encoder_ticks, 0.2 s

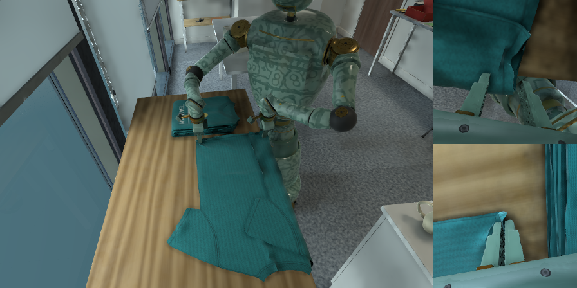R joints 57 34 -60 91 95 -116 -48, 501 -200 825, 0 0 -100, -72 -69 0, 3. L joints 76 26 -102 121 97 -82 73, 276 27 832, -22 -20 -96, -69 -66 30, 41. Torso joints 317. Base. Camera 1146 435 1617, -57 -47 -68, -60 80 -4
2695,2431,1368,3082,3133,731,1498,3,2916,2343,887,3424,3151,1115,2881,41,317,0,0,2048

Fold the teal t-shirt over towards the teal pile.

2695,2431,1368,3082,3133,731,1498,5,2908,2354,887,3441,3146,1123,2882,41,317,0,0,2048
